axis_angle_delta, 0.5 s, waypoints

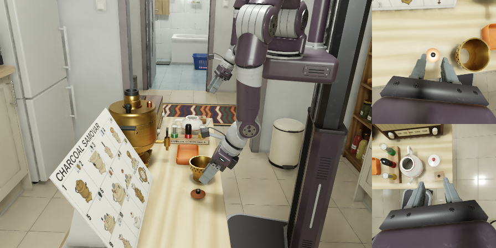R 342 -258 186, 47 17 -87, 35 -94 0, 46. L 250 375 83, 50 -3 -86, -6 -100 0, 38. Base. Camera 122 1208 608, 21 -90 -38, -97 -24 2

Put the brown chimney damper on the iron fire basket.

right position: 0.1 0.0 0.0
left position: 2.7 0.0 -4.5; rotation: -0.26 0.64 0.72 0.5
base: 0.0 0.0 0.0
